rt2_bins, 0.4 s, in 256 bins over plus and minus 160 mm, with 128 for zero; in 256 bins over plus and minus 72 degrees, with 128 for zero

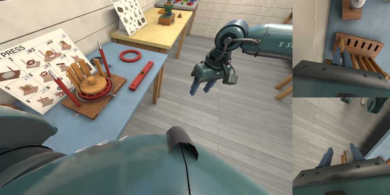R 447 -120 899, 0 1 -100, -49 87 0, 54. L 76 804 870, 0 1 -100, -12 -99 0, 9. Base. Head 14 51. Camera 103 19 1221, 61 16 -77, 25 -97 0

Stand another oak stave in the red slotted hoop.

0 128 128 128 128 128 128 129 136 121 162 128 128 126 255 128 128 128 128 128
